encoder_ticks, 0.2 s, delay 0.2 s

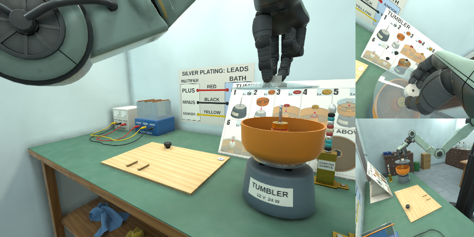R joints 16 38 92 13 -95 -17, 747 -128 286, 0 -1 -100, 99 11 0, 27, tips 19 30 148, 30 77 150, 8 77 149, -14 51 68. Torso joints 756. Camera 334 -336 272, 59 79 -18, 79 -61 -4
2231,2485,3091,2194,971,1851,27,19,30,148,30,77,150,8,77,149,-14,51,68,756

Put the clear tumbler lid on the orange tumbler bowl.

2249,2489,3065,2201,995,1832,13,20,43,146,29,70,148,8,71,147,-14,51,68,756
